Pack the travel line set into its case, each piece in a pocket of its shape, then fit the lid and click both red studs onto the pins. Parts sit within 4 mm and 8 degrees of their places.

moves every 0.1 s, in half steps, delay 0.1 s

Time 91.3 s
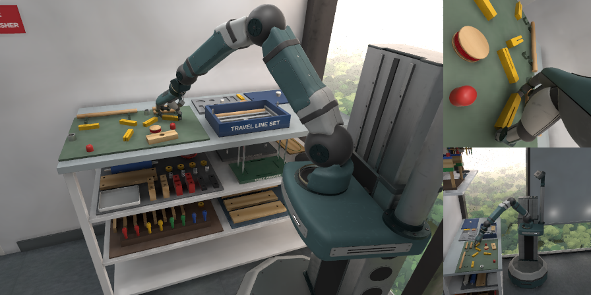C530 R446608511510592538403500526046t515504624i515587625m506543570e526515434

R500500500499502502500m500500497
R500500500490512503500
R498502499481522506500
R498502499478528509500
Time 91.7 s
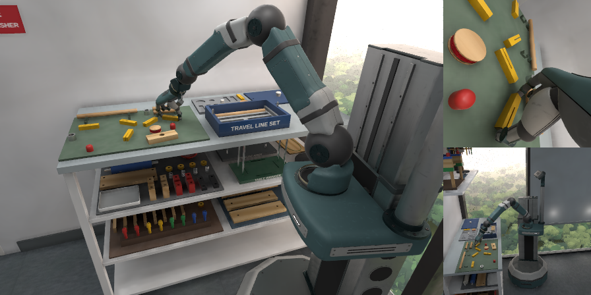C530 R446608510511594532405500532046t515504624i515587625m506543566e526515435

R498502499478528509500
R499500497478530509500
R501500498479530512500
R501502498481530512500
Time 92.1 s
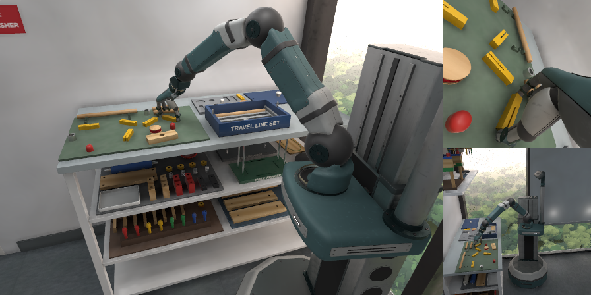C530 R445608509508599514415500552046t514504624i515587625m507543566e525516436

R501500498483530513500
R501500498484530516500
R501496496485528514500
R501470498490518509500
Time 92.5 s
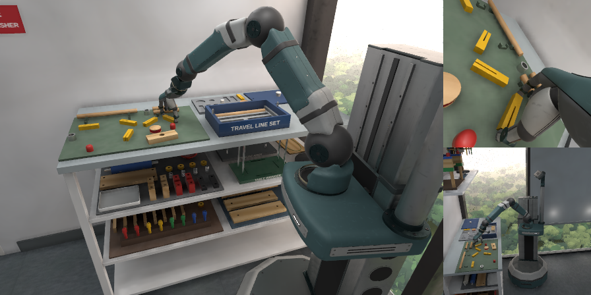C530 R445608508499600500429500570046t514504624i515587625m507543566e526516436

R500446500
R502458501
R500484500
hold
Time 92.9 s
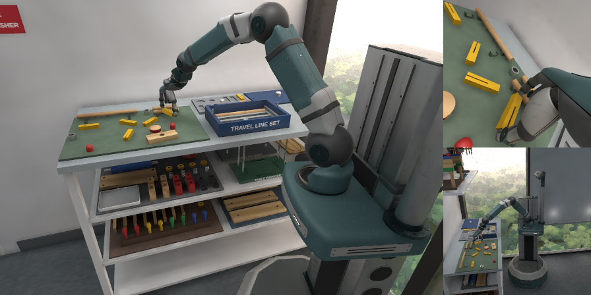C530 R445600508496600497432500574046t514504624i515587625m507543566e528514434

hold
R519482519500504500500t501508500i501493500m500501500
R539468539501508498500t501509500i501492500m500501499
R559474556501512498500m500501498
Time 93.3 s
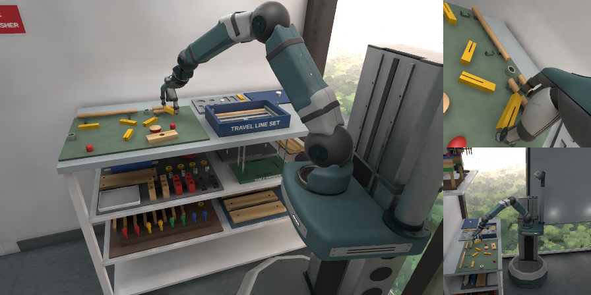C530 R448598511496600497434500575046t515504624i515587625m506544566e529513434

R570488568501514498500m500501498
R575496577501516498500m500501498
R579498578501516498500
R580500576503516499500
